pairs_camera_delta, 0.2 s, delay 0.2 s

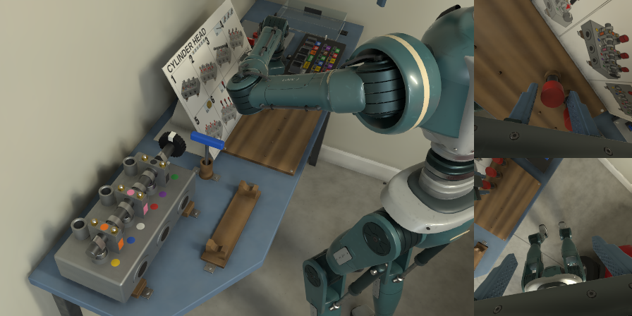R 404 -398 1158, -7 69 72, 88 -29 37, 110. L 88 -205 1414, -7 69 72, -29 -70 65, 44. Base. Camera 942, 7 -69 -72

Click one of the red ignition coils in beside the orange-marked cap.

L: position x=-1 y=+3 z=+3 rotation rx=+0.1 ry=+0.0 rz=+0.0 | base forward=+0 left=+0 turn_left=+0.0
